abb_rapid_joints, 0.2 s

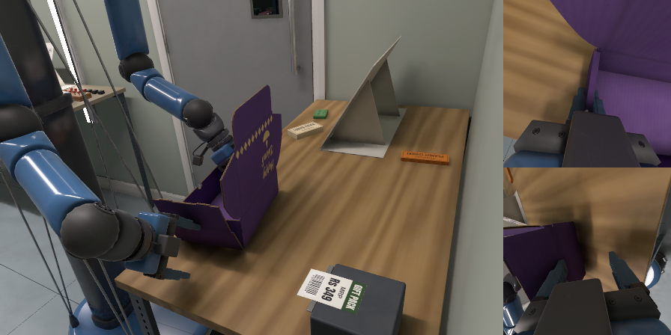R joints 23 6 77 43 -94 -24, 455 -213 60, 11 69 -71, 4 -72 -69, 80. L joints -26 -12 93 -20 -51 36, 456 101 31, 58 2 -81, 4 -100 1, 13. Torso joints 813. Base. Camera 828 -641 513, -40 79 -47, 91 40 -10
T_ROB_R: MoveAbsJ [23.3,5.6,76.5,43.0,-94.5,-24.2], vmax, fine, tool0;
T_ROB_R: g_MoveTo 79.8;
T_ROB_L: MoveAbsJ [-25.6,-11.6,93.4,-20.1,-50.9,36.4], vmax, fine, tool0;
T_ROB_L: g_MoveTo 13.2;
Set_torso [812.5];
Set_base [0.0,0.0,0.0];

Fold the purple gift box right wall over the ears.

T_ROB_R: MoveAbsJ [22.7,4.9,78.3,43.3,-94.7,-22.8], vmax, fine, tool0;
T_ROB_R: g_MoveTo 80.1;
T_ROB_L: MoveAbsJ [-25.8,-11.5,92.8,-21.3,-50.7,37.5], vmax, fine, tool0;
T_ROB_L: g_MoveTo 3.8;
Set_base [0.0,0.1,0.0];
